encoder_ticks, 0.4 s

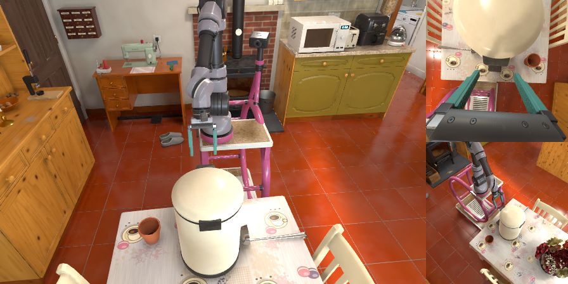R joints 7 -9 -9 142 0 32 149, 579 -179 1167, 36 -1 -93, -1 -100 0, 80. Camera 1368 -192 1793, -80 5 -59, 8 100 -2
2129,1943,1949,3658,2052,2411,3748,80

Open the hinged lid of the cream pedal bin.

2120,1968,1939,3670,2083,2379,3723,40
